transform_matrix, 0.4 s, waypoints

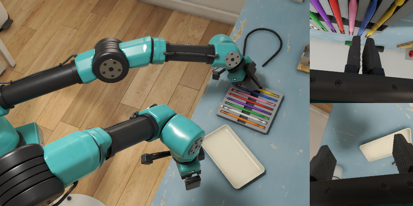R 594 -192 216, 0 0 -100, 0 100 0, 94. L 934 92 60, 47 -47 -75, 70 71 0, 8. Camera 489 -613 1249, 7 53 -84, 95 -28 -10
right matrix: -1.000 0.000 0.000 0.594 0.000 1.000 0.000 -0.192 0.000 0.000 -1.000 0.216; gripper: 0.094
left matrix: -0.530 0.705 0.471 0.934 0.526 0.709 -0.469 0.092 -0.665 -0.001 -0.747 0.060; gripper: 0.008

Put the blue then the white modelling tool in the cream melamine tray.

left matrix: -0.532 0.703 0.472 0.939 0.526 0.711 -0.467 0.088 -0.664 0.000 -0.748 0.056; gripper: 0.009
